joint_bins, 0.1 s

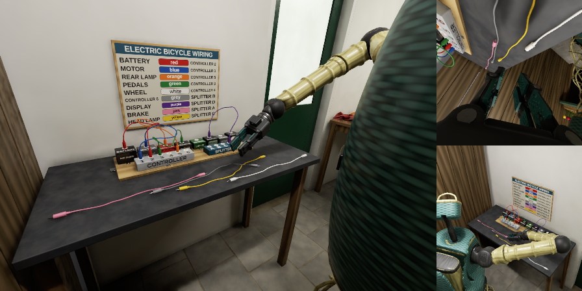R joints 145 69 8 133 -16 -19 73, 531 -223 131, 22 81 -55, -97 13 -19, 30. Torso joints 658. Base. Camera 194 378 408, 54 -75 -37, -80 -59 3

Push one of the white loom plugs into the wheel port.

115 135 137 129 133 132 125 68 128 128 128 128
